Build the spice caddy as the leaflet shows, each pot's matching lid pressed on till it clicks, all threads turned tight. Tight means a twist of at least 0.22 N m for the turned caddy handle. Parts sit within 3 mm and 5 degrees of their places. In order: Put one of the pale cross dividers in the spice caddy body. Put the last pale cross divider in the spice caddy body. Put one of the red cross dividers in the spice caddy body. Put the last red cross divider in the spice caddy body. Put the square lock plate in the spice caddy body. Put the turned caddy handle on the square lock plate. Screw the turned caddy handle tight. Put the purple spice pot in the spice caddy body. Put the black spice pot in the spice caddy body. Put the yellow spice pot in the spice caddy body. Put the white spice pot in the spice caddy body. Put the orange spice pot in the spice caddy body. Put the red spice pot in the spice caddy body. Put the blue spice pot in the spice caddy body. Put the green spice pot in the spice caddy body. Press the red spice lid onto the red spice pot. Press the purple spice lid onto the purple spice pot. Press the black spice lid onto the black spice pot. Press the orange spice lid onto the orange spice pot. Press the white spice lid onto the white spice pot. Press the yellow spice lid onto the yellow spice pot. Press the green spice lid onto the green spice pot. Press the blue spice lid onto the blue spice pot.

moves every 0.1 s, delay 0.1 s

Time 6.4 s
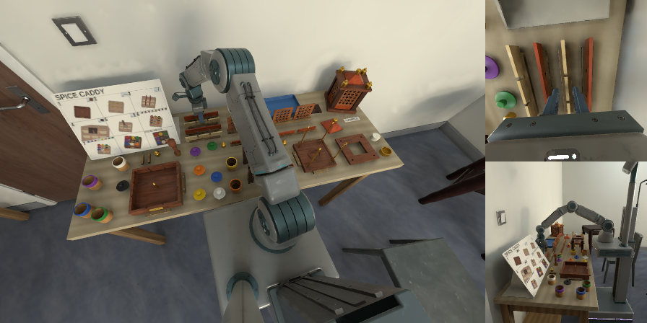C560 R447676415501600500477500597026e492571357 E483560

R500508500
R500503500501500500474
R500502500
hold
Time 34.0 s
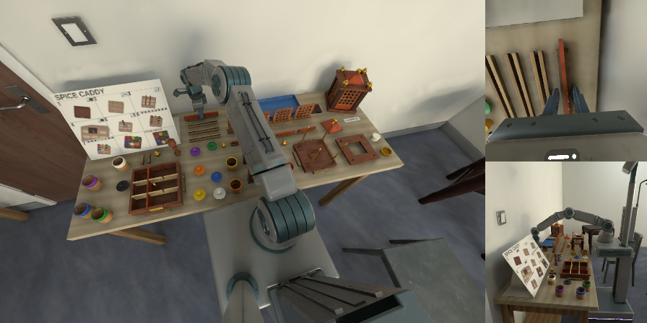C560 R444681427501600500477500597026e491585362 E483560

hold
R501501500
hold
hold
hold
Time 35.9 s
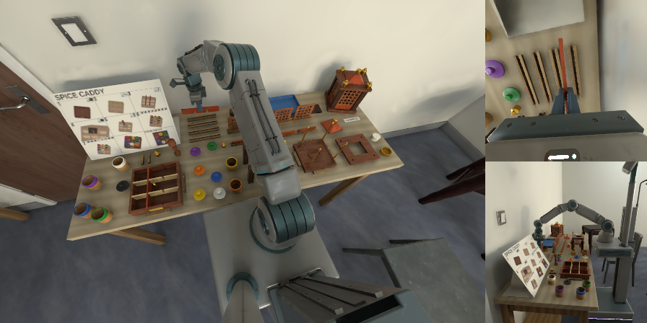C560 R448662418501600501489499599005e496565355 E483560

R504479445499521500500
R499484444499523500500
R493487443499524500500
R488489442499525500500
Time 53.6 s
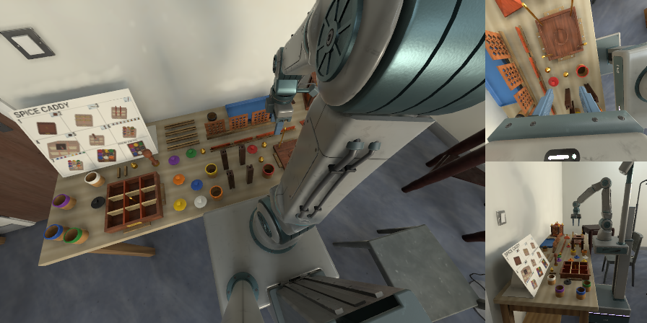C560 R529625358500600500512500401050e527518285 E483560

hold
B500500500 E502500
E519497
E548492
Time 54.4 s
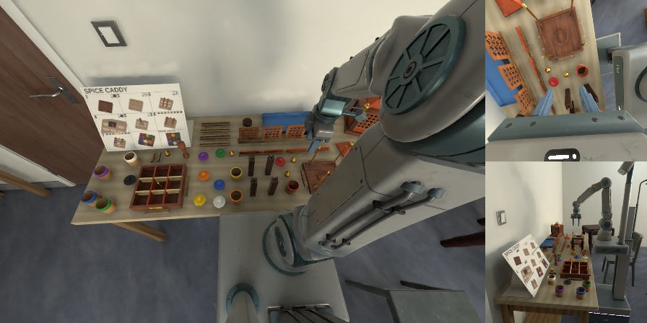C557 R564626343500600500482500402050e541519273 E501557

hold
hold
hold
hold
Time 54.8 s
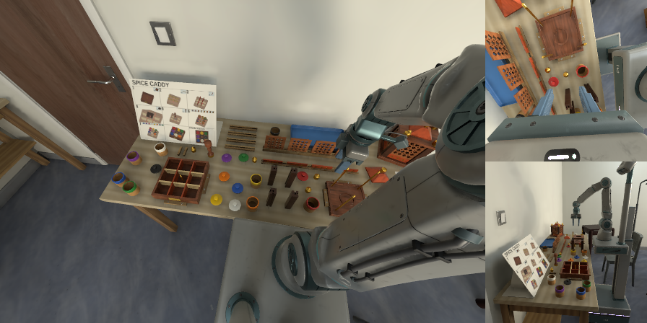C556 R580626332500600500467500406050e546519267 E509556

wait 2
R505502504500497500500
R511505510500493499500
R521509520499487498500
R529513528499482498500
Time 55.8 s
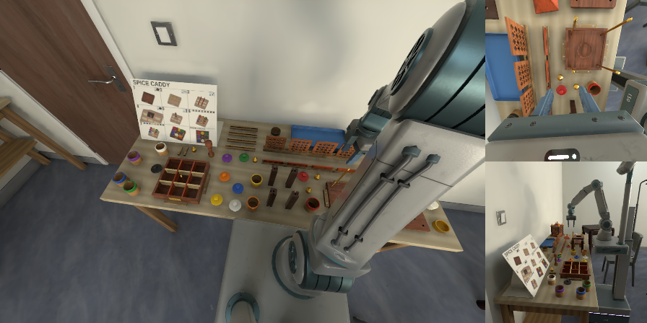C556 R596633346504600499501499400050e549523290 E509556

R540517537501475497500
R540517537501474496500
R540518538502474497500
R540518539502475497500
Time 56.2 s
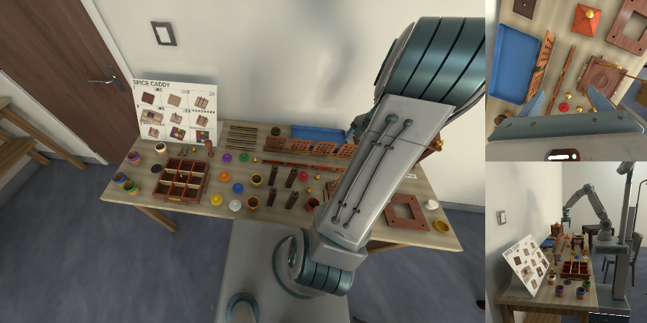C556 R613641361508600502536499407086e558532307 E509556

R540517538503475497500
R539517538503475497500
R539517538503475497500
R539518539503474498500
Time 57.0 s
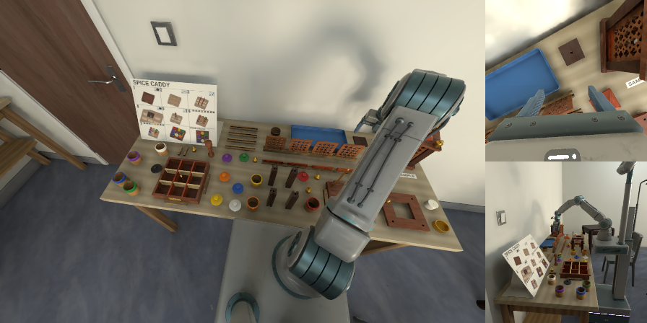C556 R645656392508599514589499455086e587560325 E509556

R531530531503480499500
R525532525503484499500
R515526516502490499500
R507518508
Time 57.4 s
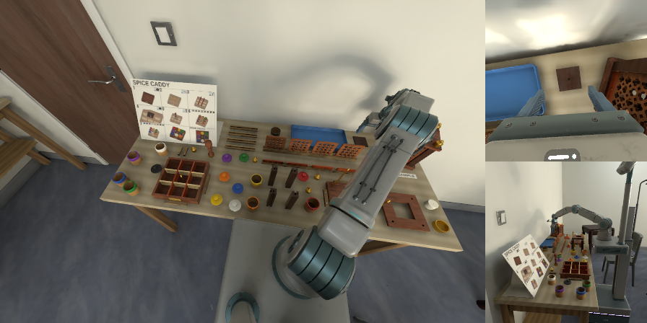C556 R658669405504598519598500482086e600585331 E509556

R502508503501499500500
R500503500
R500500500
hold
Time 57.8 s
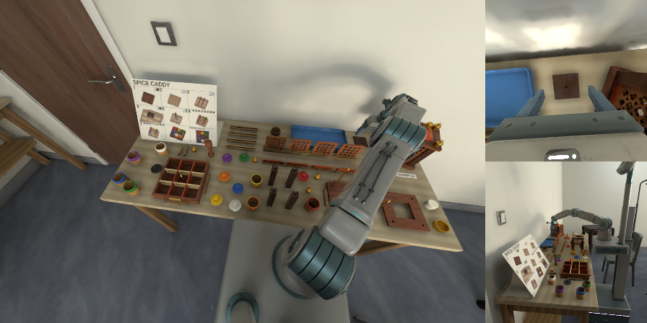C556 R660673407503598520599500486086e602592332 E509556

R500501501
R499510501
R499520501
R499524500
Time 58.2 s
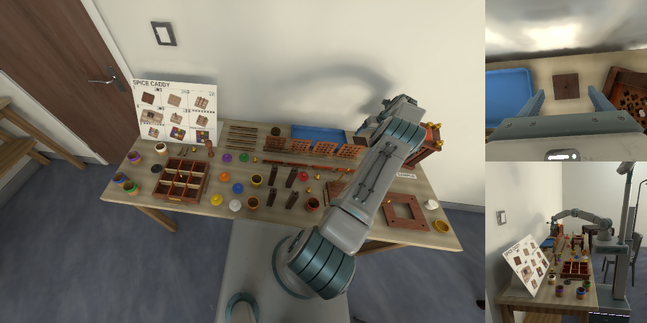C556 R660675407503598520599500486086e602593332 E509556

R500522500
R500517500
R500512500
R500507500
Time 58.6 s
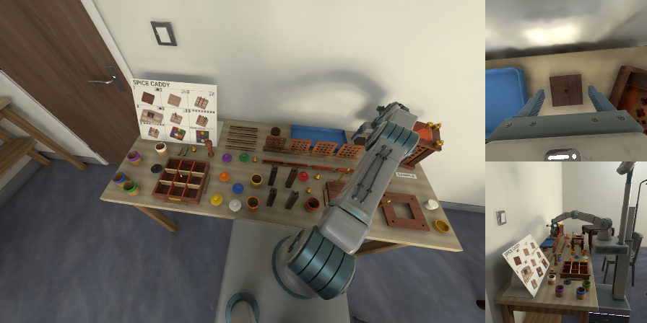C556 R660684407503598520599500486086e603598333 E509556

hold
hold
R500500500500499499460
R500500500500499499460
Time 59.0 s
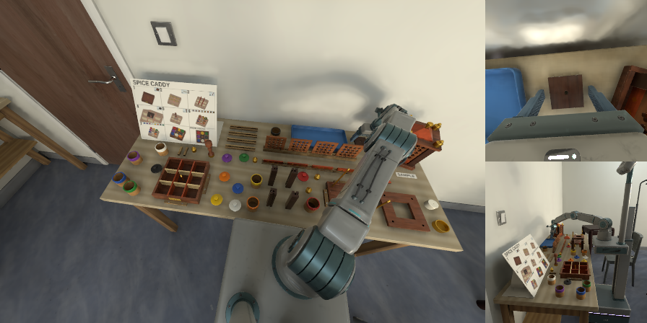C556 R660686407503598520599500486086e603600333 E509556

R500501500500500500460
R500501500500501500490
R500500500500500500490
R500501500500500500490
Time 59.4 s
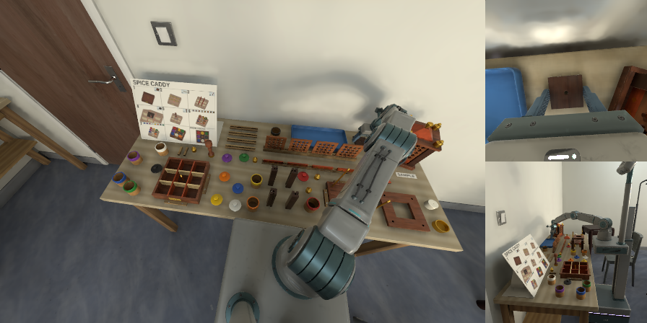C556 R660686407504598520599499486065e603599333 E509556

hold
hold
hold
R500493500
R500484500
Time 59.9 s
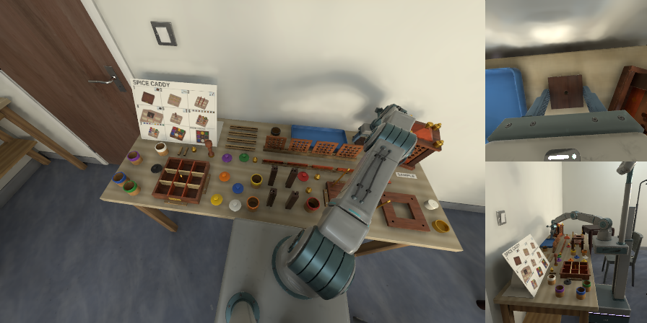C556 R660686407504598520599499486065e603599333 E509556

R498467499
R494456498
R487447497
R479448494
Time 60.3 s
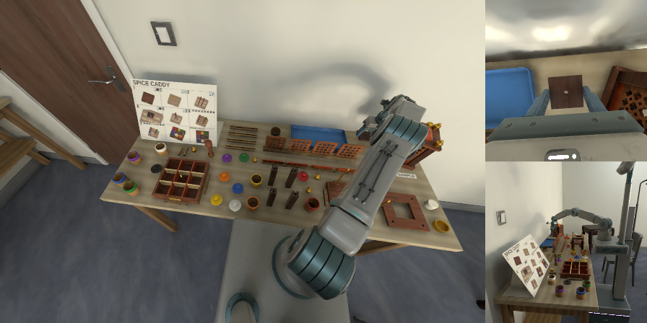C556 R658672407504598520599499486065e601590332 E509556

R468452492
R459459489
R452469487
R448476486
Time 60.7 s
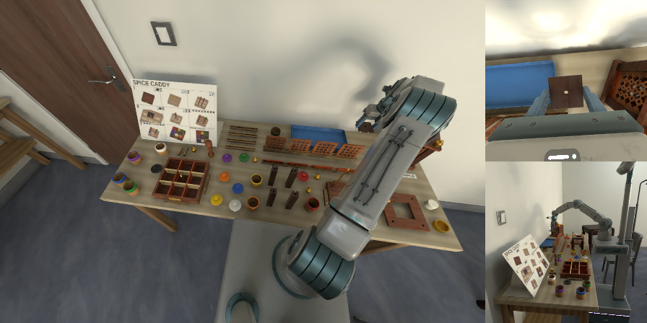C556 R647655404504598520599499486065e593568327 E509556

R446484485
R444488485
R443493485
R443496485
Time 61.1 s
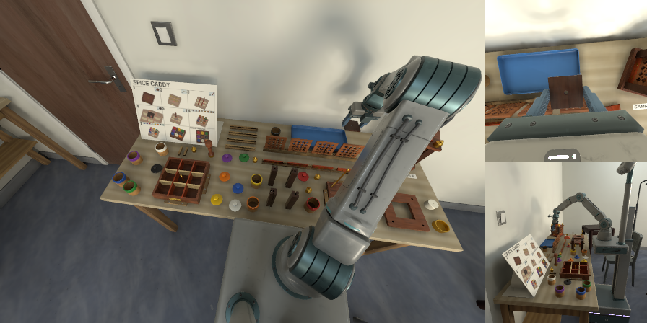C556 R622647397504598521599499486065e579550320 E509556

R443500485
R443502485
R443504485
R444505485
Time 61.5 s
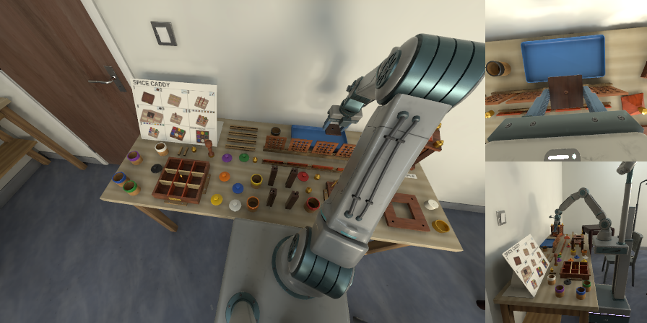C556 R601647392504598520599499486065e567539315 E509556

R444507485
R444507485
R443507485
R443507485
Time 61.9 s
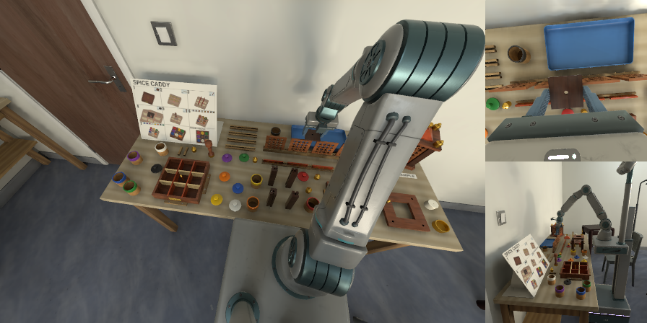C556 R575649385504598520599499486065e555534311 E509556

R443508485
R444507486
R444507485
R443507485
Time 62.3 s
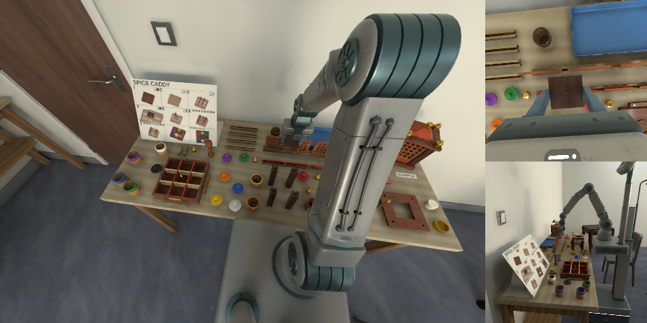C556 R551653379504598521599499486065e544531308 E509556

R443507485
R443508485
R444508485
R444507485
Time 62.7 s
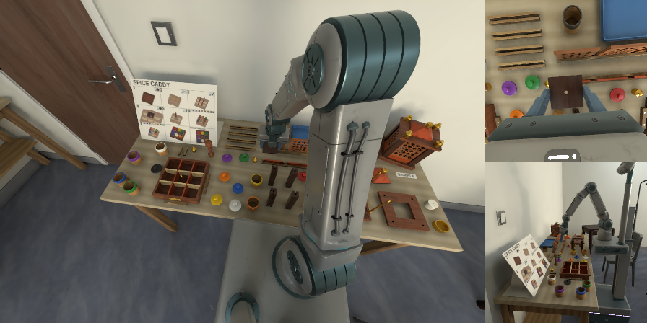C556 R528656373504598520599499486065e532530305 E509556

R444507485
R443507485
R443507485
R443508485
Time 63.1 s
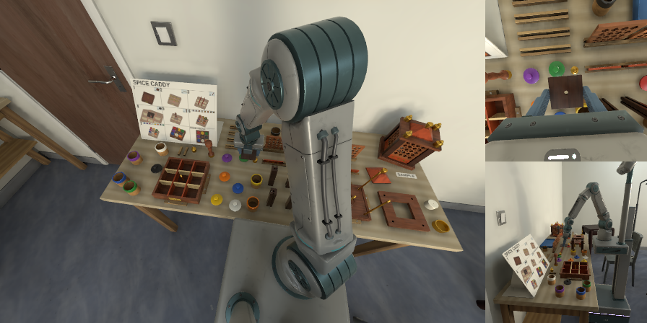C556 R507658368504598521599499486065e519532303 E509556

R444507485
R444507485
R444507485
R444508485
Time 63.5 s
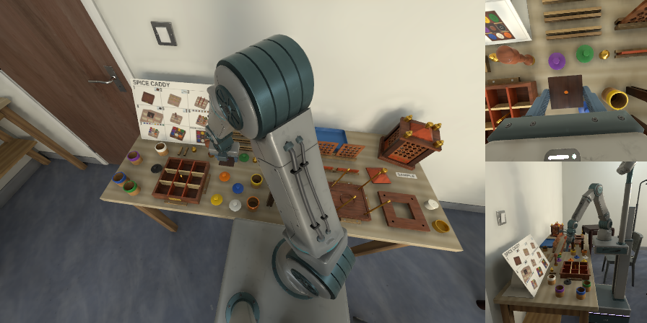C556 R481662361504598521599499486065e505535300 E509556

R443507485
R443507485
R443507485
R444507486
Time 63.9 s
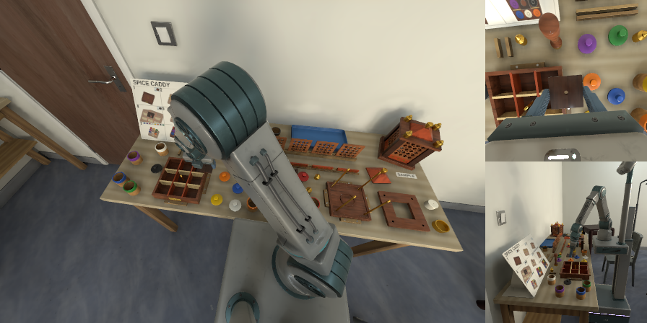C556 R457665355504598521599499486065e492541296 E509556

R447507486
R452507487
R464505490
R477503494
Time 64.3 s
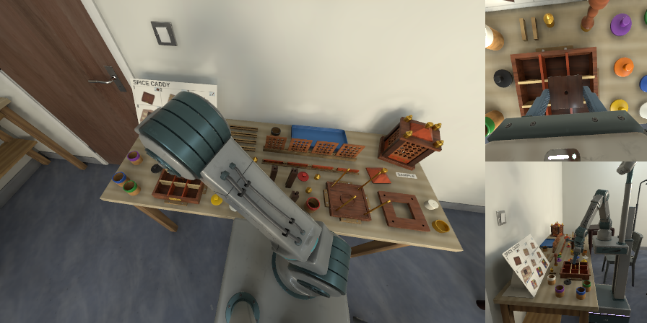C556 R436668350504598521599499486065e480549293 E509556

R490501497
R497500499
R500499500
hold
hold
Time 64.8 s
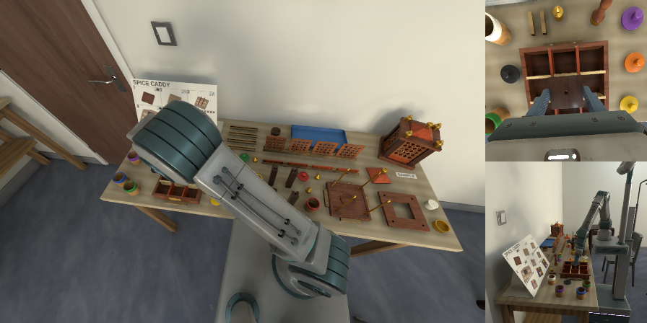C556 R432668349504598521599499486065e477551292 E509556

hold
R501503500
R501507501
R500509501
R500509500
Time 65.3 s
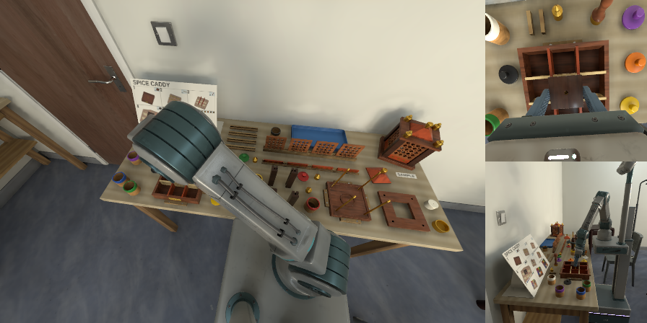C556 R432670349504598521599499486065e477552292 E509556

R500511499
R500512500
R500510500
R500507500
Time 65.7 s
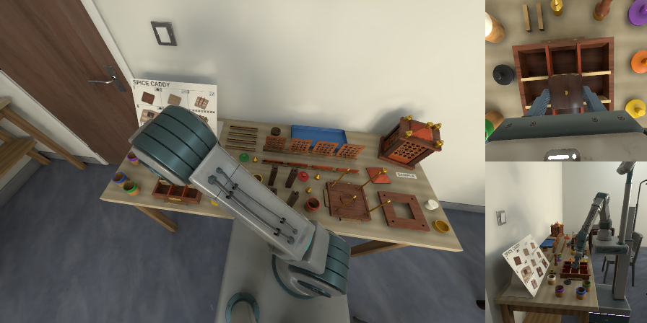C556 R432674349504598521599499486065e475554293 E509556

R501504500
hold
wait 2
R500501500499500500511
hold
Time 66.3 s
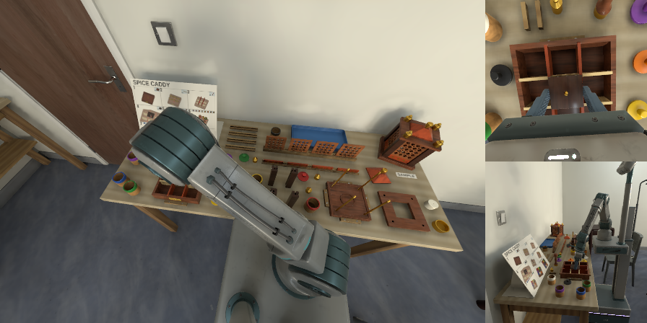C556 R432676349504598521599499486065e474555294 E509556

hold
hold
R501496500
R501490501
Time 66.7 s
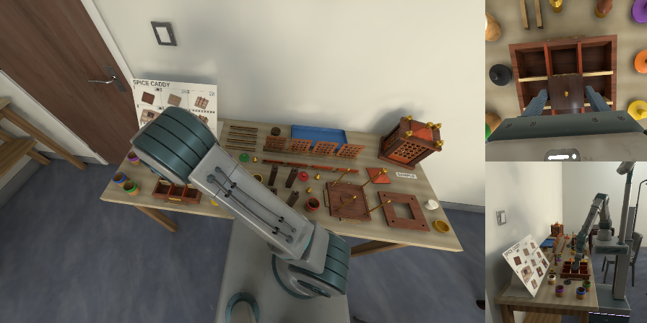C556 R432676349504598520599499486076e474556294 E509556

R502479502500498500500
R503467504500495500500
R507461509499489500500
R511462515497482500500
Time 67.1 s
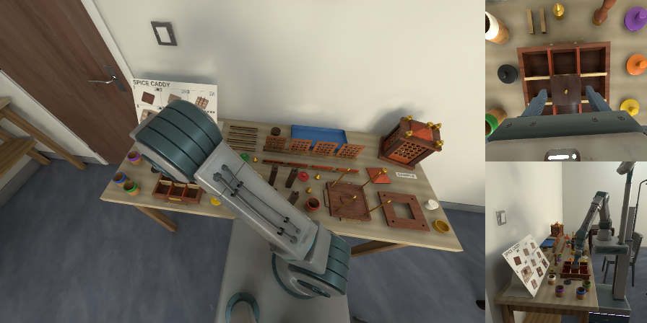C556 R432668350503598520599499489076e478551293 E509556

R514470520496477500500
R516478522496474500500
R517486523497471499480
R518492525496470499500
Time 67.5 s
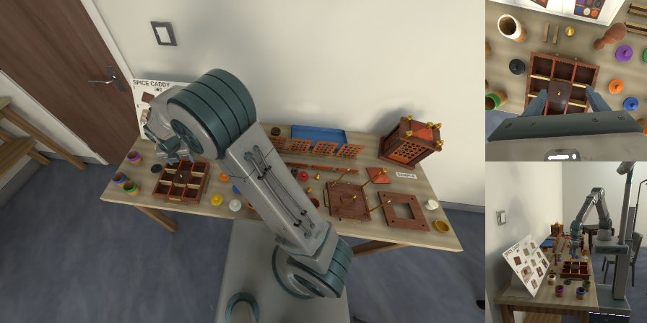C556 R438655357498599516598499520076e490544300 E509556

R518497525496470498500
R519500525496470498500
R519502525497469498500
R520503525497469497500
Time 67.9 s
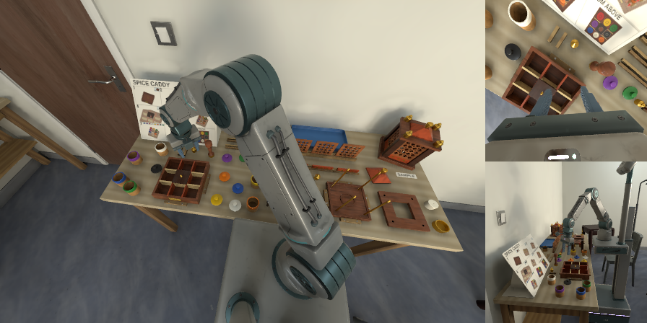C556 R445653367495600508581499559056e500545311 E509556

R520503525498469497500
R519503525498469497500
R519503525498471497500
R519503524499473497500
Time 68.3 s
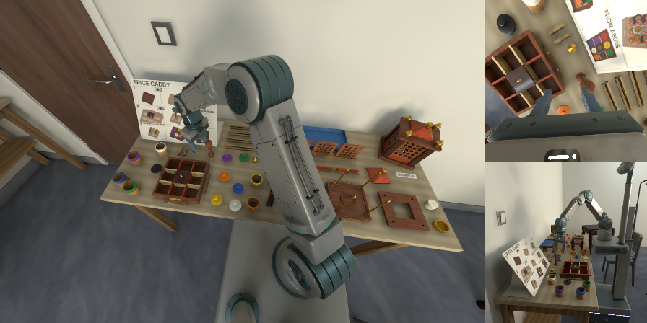C556 R453654377497600503548499588056e506549321 E509556

R515502519499477497500
R510501512500484498500
R505501507500492499500
R502500503500497500500
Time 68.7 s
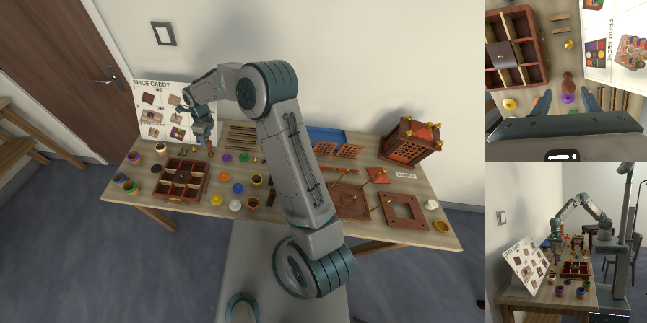C556 R460655385500600500517500599056e510553328 E509556

hold
hold
R500509499
R500518499e493506502
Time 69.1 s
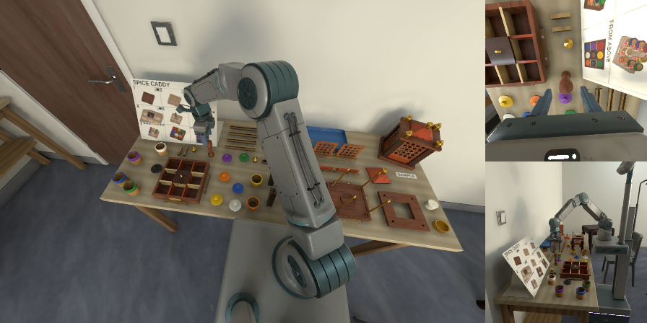C556 R460656386500600500514500599056e511554328 E509556

R500524500
R500522500
R501517500
R501511500501500500460
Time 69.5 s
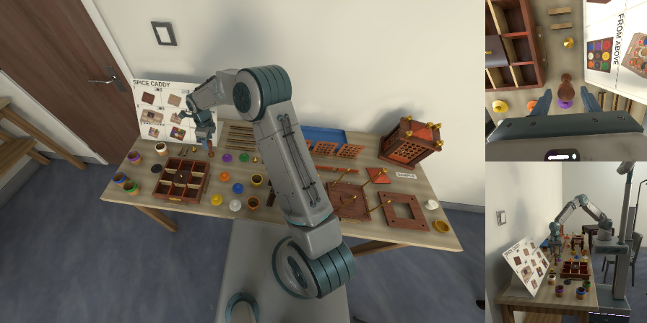C556 R460664386500600500514500599056e508557330 E509556

R500506500501500500460
R500503499500500500460
R500502499499500500490
R500502499499500500490
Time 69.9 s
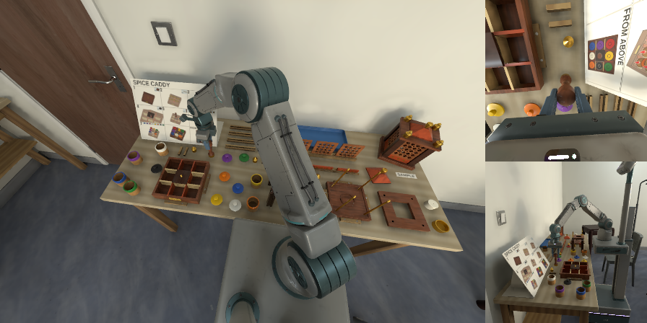C556 R460667386500600501514499599033e507558331 E509556

R500502499500500500490
hold
hold
hold
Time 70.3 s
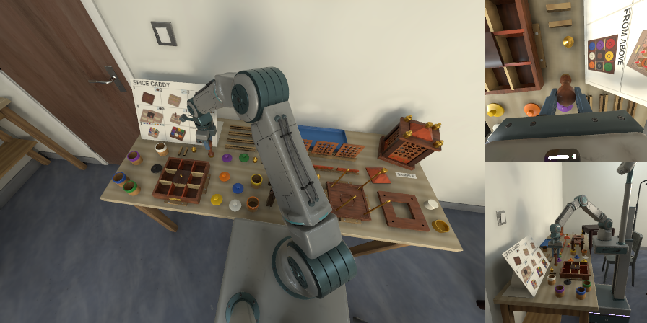C556 R460667386500600501514499599033e507558331 E509556

R500495500
R500486499
R499470499499498500500
R498459497499494500500
